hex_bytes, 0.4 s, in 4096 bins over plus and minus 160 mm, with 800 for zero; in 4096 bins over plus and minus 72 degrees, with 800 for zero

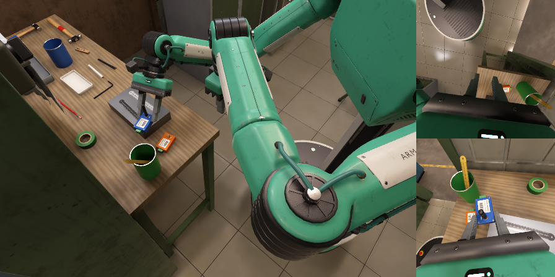R -202 620 500, -23 76 -60, -93 1 38, 39. L 34 535 466, -1 100 -1, -65 -1 -76, 30. Base. Camera 722, -2 83 55, 100 2 0

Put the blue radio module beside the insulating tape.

9F1AD7AB57D980682EBA4802804801800800800BA1800800800
